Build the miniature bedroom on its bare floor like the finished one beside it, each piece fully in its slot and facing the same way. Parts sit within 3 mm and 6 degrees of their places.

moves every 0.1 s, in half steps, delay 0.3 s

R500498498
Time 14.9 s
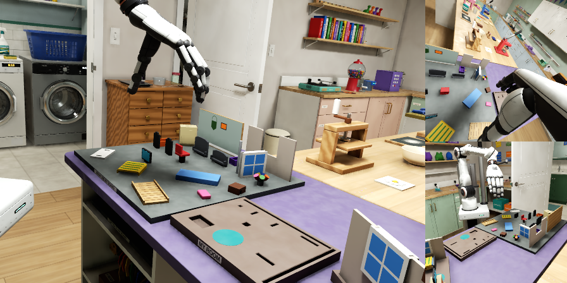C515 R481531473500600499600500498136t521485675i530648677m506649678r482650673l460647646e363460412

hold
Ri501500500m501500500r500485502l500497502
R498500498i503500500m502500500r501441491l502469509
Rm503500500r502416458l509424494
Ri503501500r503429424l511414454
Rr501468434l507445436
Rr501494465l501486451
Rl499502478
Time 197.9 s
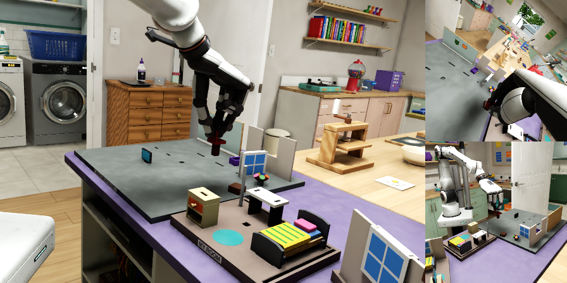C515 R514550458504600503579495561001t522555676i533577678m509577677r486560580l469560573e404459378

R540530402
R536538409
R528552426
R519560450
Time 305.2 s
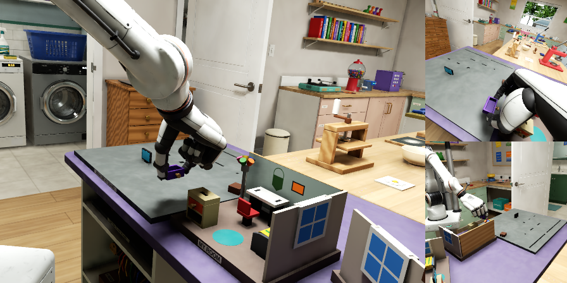C515 R492569440479594529577498563025t521534676i521597678m509564589r485561580l469559572e410460345

R502494484498526500500
R499494486500524498500
R499494486500522498500
R499494486498520500500
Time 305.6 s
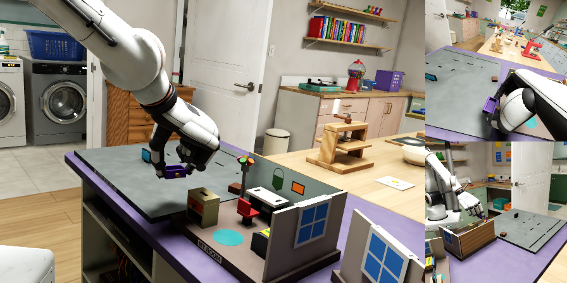C515 R493567436486594533590498544025t521534676i521597678m509564589r485561580l469559572e404460339

R501494486498520502500
R501494486500522500500t502514497
R499494486500524500500
R500494484498526500500
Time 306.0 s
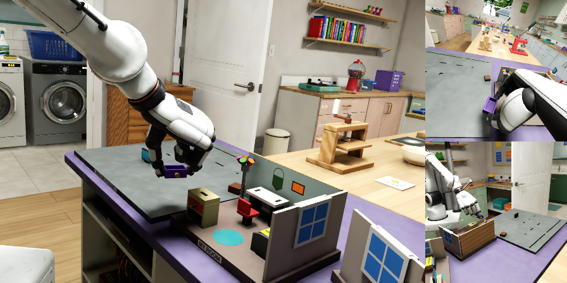C515 R493566433492594534596498529025t521534676i521597678m509564589r485561580l469559572e400461335

R502492480498530502500
R502492478500534502500
R500490478500538500500
R500490478498538500500
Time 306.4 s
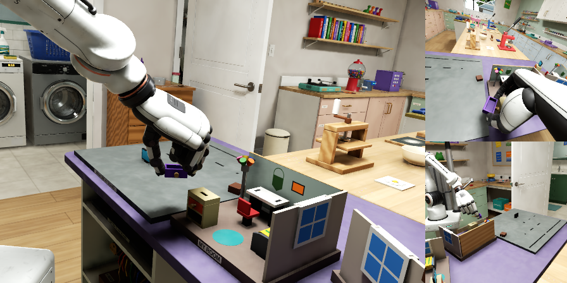C515 R494564430499594535600498509025t521534676i521597678m509564589r485561580l469559572e399462331

R502490478498538500500
R502492478498538500500
R502492478498538500500
R502492478498538502500
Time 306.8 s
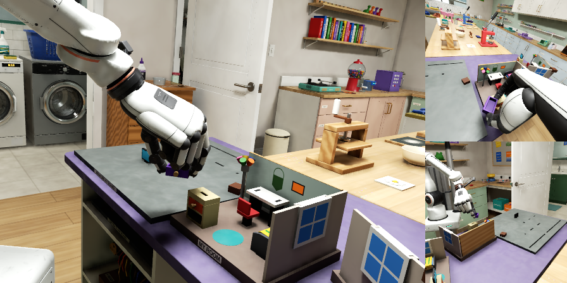C515 R495562425509593535598498481025t521534676i521597678m509564589r485561580l469559572e400463329

R502492478500538502500
R500492478500538502500
R500494478498538502500
R502500478498538502500
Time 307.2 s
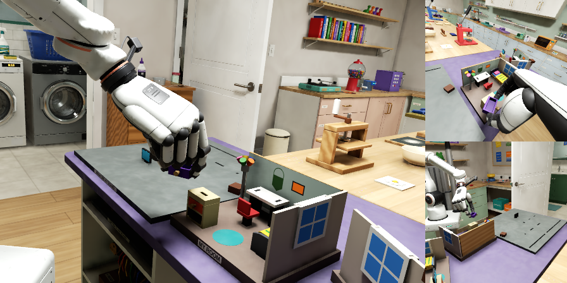C515 R496560421519593531588497453025t521534676i521597678m509564589r485561580l469559572e404462330

R502514480498536502500
R500532482498532502500
R499556486498526502500
R501570490500518500500
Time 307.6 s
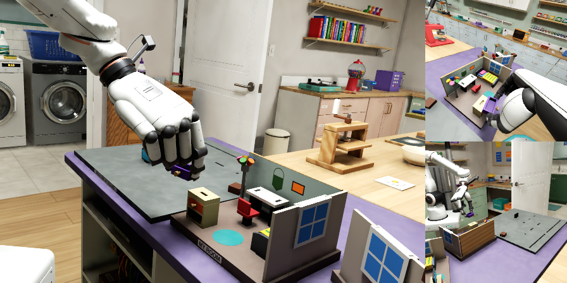C515 R497560416527593525572498431025t521534676i521597678m509564589r485561580l469559572e408460336

R501570492500508500500
R499562494
R498548496500502500500
R498532498
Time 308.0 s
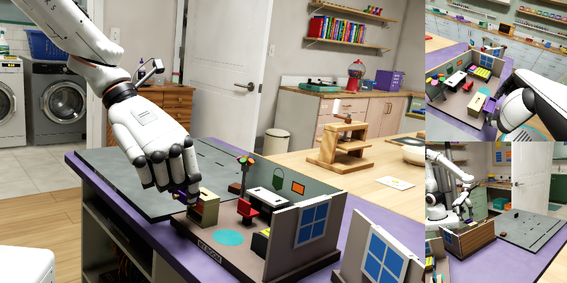C515 R497574414530593520562497422025t522534676i521597678m509564589r485561580l469559572e414459348

R498518498500500502500
R498508498
hold
R500500498
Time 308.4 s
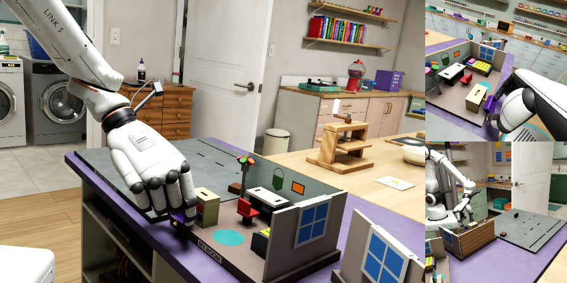C515 R497582414530593520561497421025t522534676i521597678m509564589r485561580l469559572e417460353

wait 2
R504496500491500511500
R510496505482498522500
R511496507479498528500
R510498505479500530500
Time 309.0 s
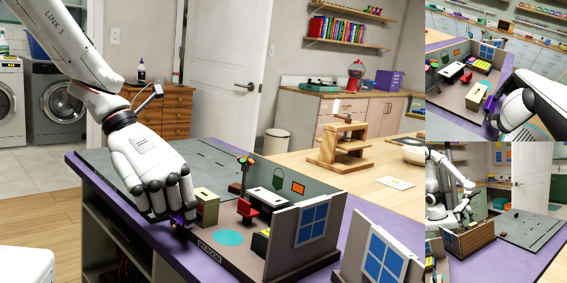C515 R497582414528594519561498421025t522534676i521597678m509564589r485561580l469559572e418460354

R510498505479500528500
R509500507477498528500
R509500507477498528500
R510500505479500528500
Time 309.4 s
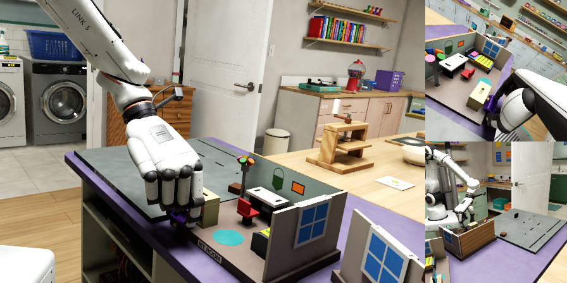C515 R498582414507600504562498422025t522534676i521597678m509564589r485561580l469559572e424461364

R510500505479500528500
R510500505479498528500
R510502505479498528500
R510502505479498526500
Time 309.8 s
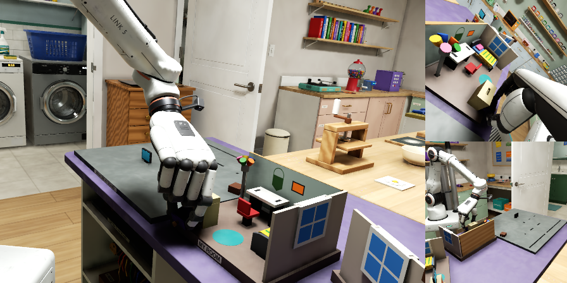C515 R499582415486598487563499422025t522534676i521597678m509564589r485561580l469559572e433466375

R508502505488500517500
R506500505
R504498502
R506498503
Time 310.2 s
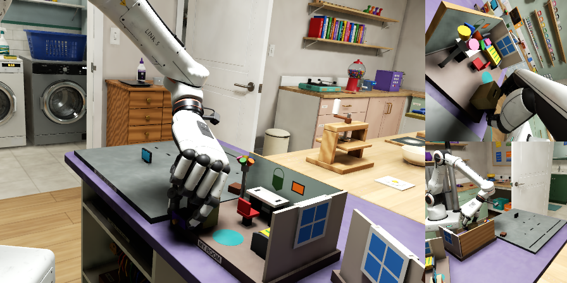C515 R500582416467590472564500423025t522534676i521597678m509564589r485561580l469559572e442472385

R508498503
R508498505
R507498507
R509500507
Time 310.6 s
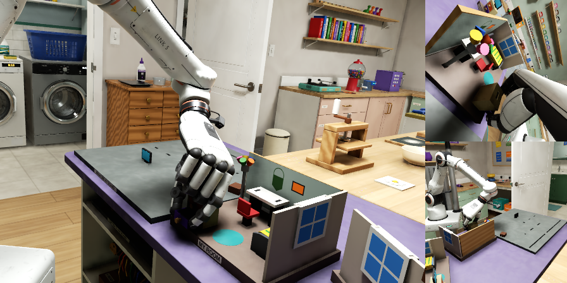C515 R501582417466590472564500423025t522534676i521597678m509564589r485561580l469559572e443473385

R510500505
R508498505
hold
hold
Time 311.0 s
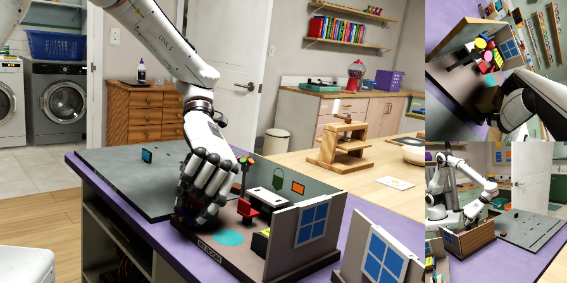C515 R503582419466590472564500423025t522534676i521597678m509564589r485561580l469559572e444474387

hold
Rt500507499i501492499
Rt501500500i500499500
R500500498t500499500i500501500
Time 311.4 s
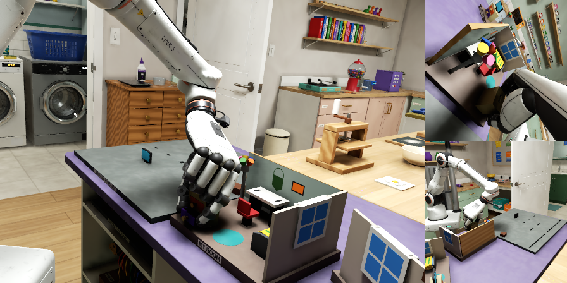C515 R504582419466590472564500423025t521534676i521597678m509564589r485561580l469559572e445474387

Rt500499500i500501500
Rt500498500i500502500
Rt500498500i500503500
Rt501495500i501506500m500498506r500497504l501498503
Rt501496500m500497510r501496505l501496505
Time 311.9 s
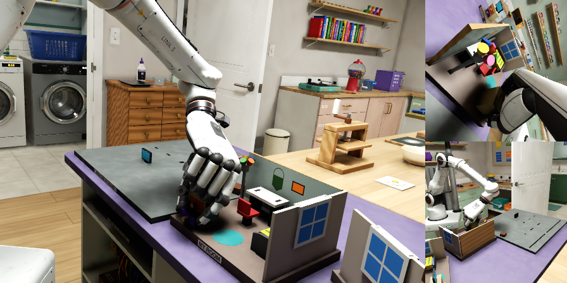C515 R504582419466590472564500423028t521532676i520599678m509564589r485561580l469559572e445474387

Rm500498512r500498509l501498508
Rt500501500m499500509r500499505l501499505
R496498498502500496500t500501500m499501506r500500503
R494498495505500492500m500500504r500500503l500500502
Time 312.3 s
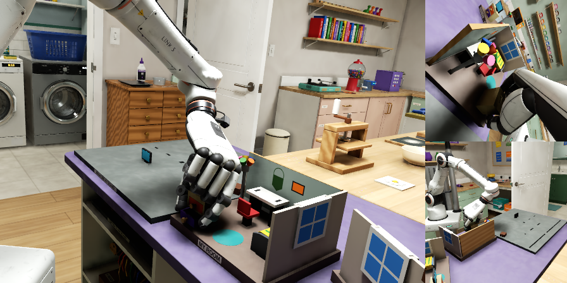C515 R504582419466590472564500423034t521527676i521605678m509562596r486557584l469556576e445474387

R491496493509500487500r500500503l500500502
R487496491514500483500i500499500m500500502r500500503l501500502
R485496488516500482500r500500503l501500502
R487498489514502481500l501500502
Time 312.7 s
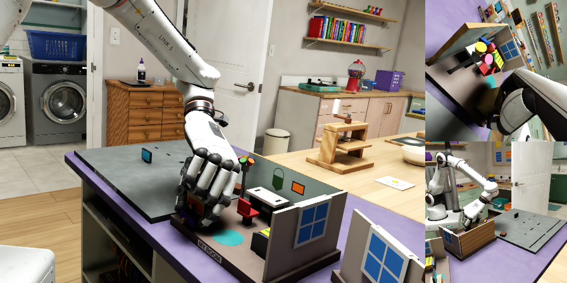C515 R504582419470592475564500423034t521528676i522605678m509562604r486557590l469556581e442472385

R487498489514502481500
R487496489514500481500
R487496489516500482500
R487498489516502482500
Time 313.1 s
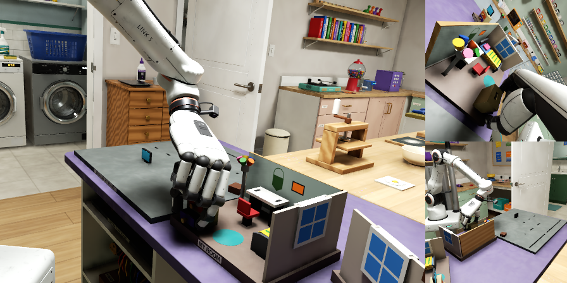C515 R502582418483597485563499422034t521528676i522605678m509562606r486557593l470556584e435466376

R485498488514502481500
R485498488514500483500
R487498491514500483500
R487500489514502481500
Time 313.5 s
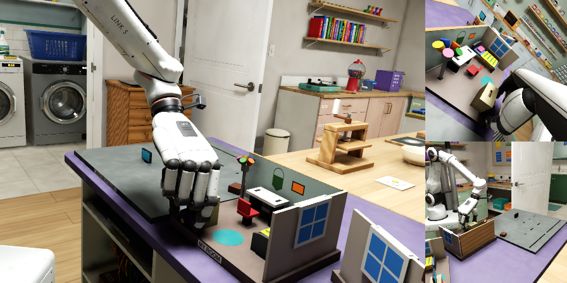C515 R500582416497600497563499422034t521528676i522605678m509562606r486558593l470556584e427463368

R487500489514502481500
R487500489514500481500
R489500489514500481500
R487500489514500483500
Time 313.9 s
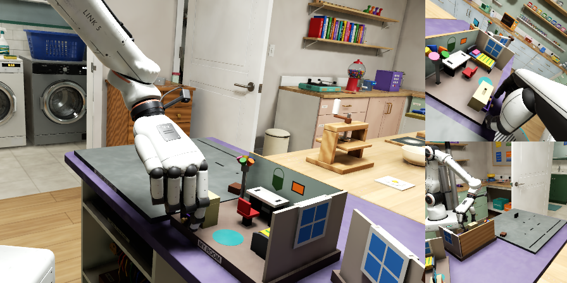C515 R498582415511599507562499422034t521528676i522605678m509562606r486558593l470556584e421460360

R496502479512500485500
R514502463509500487500
R526502463507502493500
R531502475
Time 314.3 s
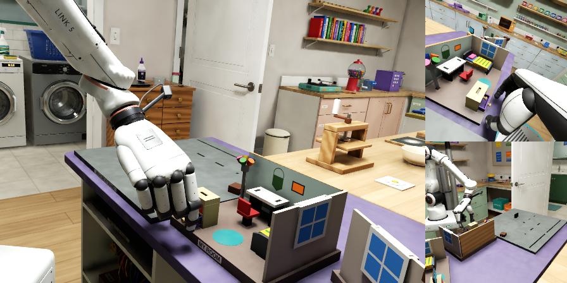C515 R496583412526595518562498422034t521528676i522605678m509562606r486558593l470556584e417460353

R531500493
R526500505
R519500510
R515500510t506504501
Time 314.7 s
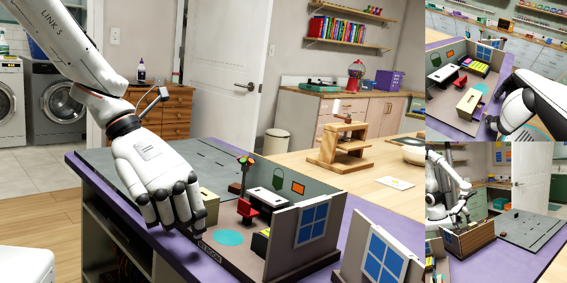C515 R502583407529593521562499421034t521528676i522605678m509562606r486558593l470556584e416459351

Rt510505501
R508502503t511506501
Rt511507500
Rt511507500
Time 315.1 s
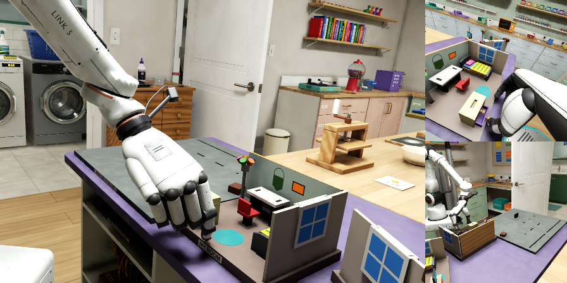C515 R505583409528594521562499422038t514524676i522605678m509562606r486558593l470556584e417460353

Rt511508500
Rt500501500
R496498496t495498500
R491498493
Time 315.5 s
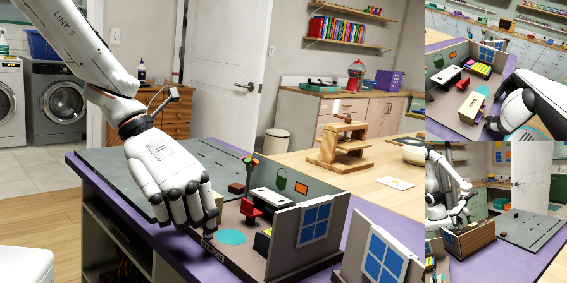C515 R506583409529593521562499421032t526530677i522605678m509562606r486558593l470556584e418460354

R489498491t497497500
R491500491
R493502491500502500500t499499500
R493502491
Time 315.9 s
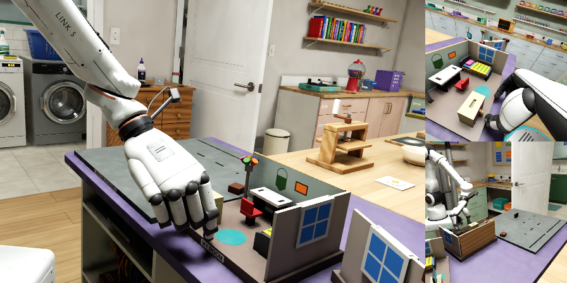C515 R505583408529593521561498421032t522530677i522605678m509562606r486558593l470556584e417460352

R495502493500502500500
hold
hold
hold
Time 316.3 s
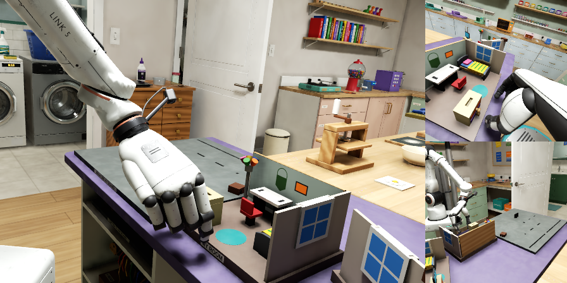C515 R503584407529593520560498420034t521528677i522605678m509562606r486558593l470556584e417459352

R496476496
R496452498t500503500i500497500
R500426504
R507414515496498504500t500508499i500492499m500500497r500500498l500500498
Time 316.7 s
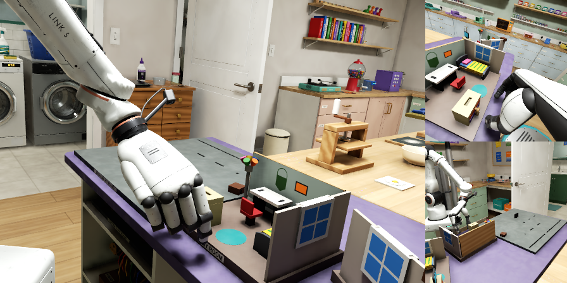C515 R503582407529593520560498420034t521528677i522605678m509562606r486558593l470556584e416459351

R522418542491494509500t500501500i500498500m500501500r500499500l500500501
R537436572488492517500t500506499i500494499m500500499r500500499l500500499
R547452591484490520500t500498500i500501500m500500502r500500501l501500501
R548464598482488520500r500500501
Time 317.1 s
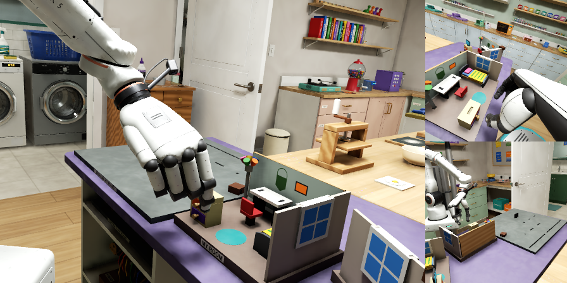C515 R504565411526595518562498421025t521534676i522599678m509562604r486557592l470556583e413459346

R548470602482488518500
R550472602484488518500i499501500
R548472598484488516500
R545474589484488516500
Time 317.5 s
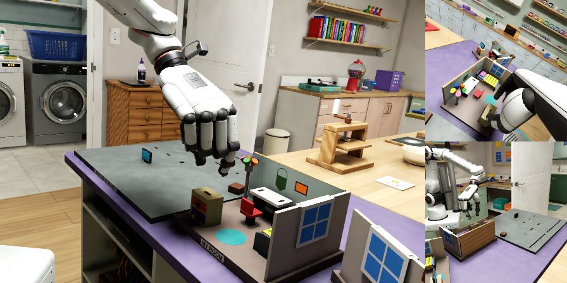C515 R514555433508600505568498427027t521532676i522600678m509562605r486557594l470556584e426462366

R538478580486490515500
R535482572489490511500
R533484568489490511500
R528494561489492509500
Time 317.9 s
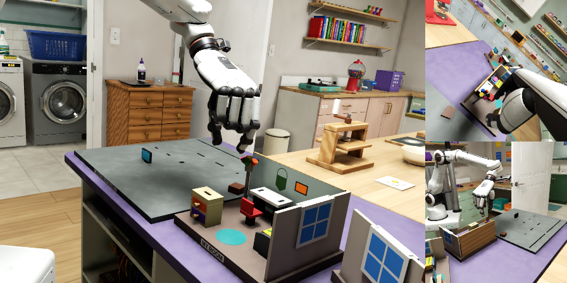C515 R523550452496600492574498433027t521532676i521601678m509562605r486557594l470556584e440472387

R525510553491494507500
R523518551491494507500
R521528544491494507500
R516550536493496505500
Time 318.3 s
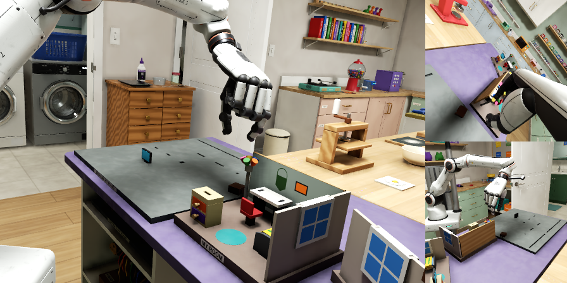C515 R528549463490598484577498436028t521532676i521601678m509562605r486557594l470556584e449488403

R512566523496496504500
R507568513
R502562504
R498560500
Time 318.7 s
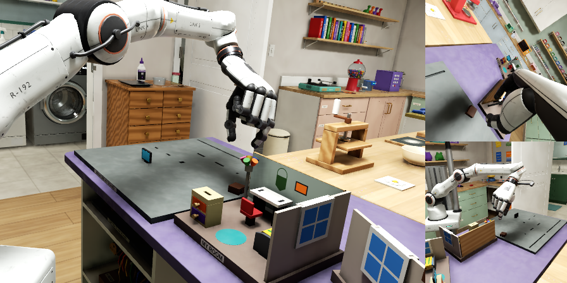C515 R531559471485596478579498439028t521532676i521601678m509562606r486557594l470556584e456505414

R498556500
R498546500
R498532498
R498518498
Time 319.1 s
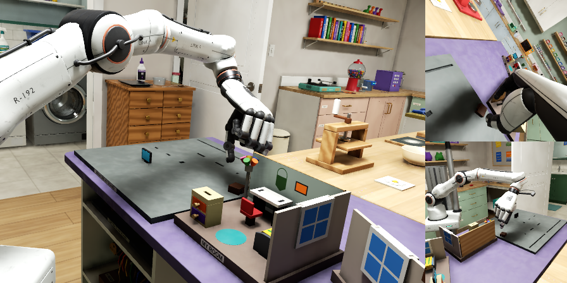C515 R532572472485596478580498440028t521532676i521601678m509562606r486557594l470556584e456506414

R498506498
R498500498
R498498498
hold
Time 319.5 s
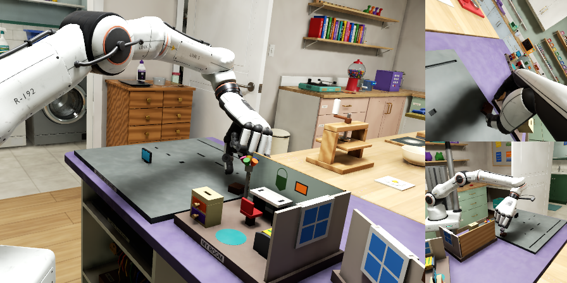C515 R532578472486597478580498440028t521532676i521601678m509562606r486557594l470556584e456506414

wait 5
R496512496
R496528496500502502500
R496534498
R498530498
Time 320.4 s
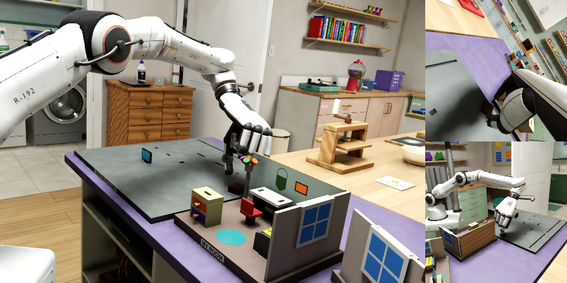C515 R532579471486597478580498440028t521532676i521601678m509562606r486557594l470556584e456506414

R498518498
hold
hold
Rt500502500i500498500
